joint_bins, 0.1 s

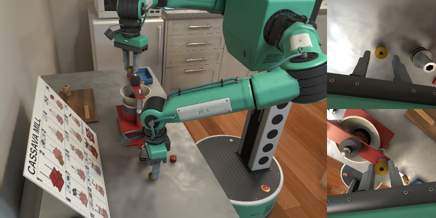R joints 97 -5 -88 62 -85 94 -159, 635 136 237, 0 -1 -100, 72 -70 1, 27. L joints 98 58 -120 85 97 -68 25, 622 453 43, 0 -1 -100, 0 -100 1, 45. Torso joints 591. Camera 772 1032 655, -24 -80 -55, -97 26 5

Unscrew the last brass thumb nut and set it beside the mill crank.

129 130 128 129 130 130 138 1 136 129 129 133 128 121 113 108 128
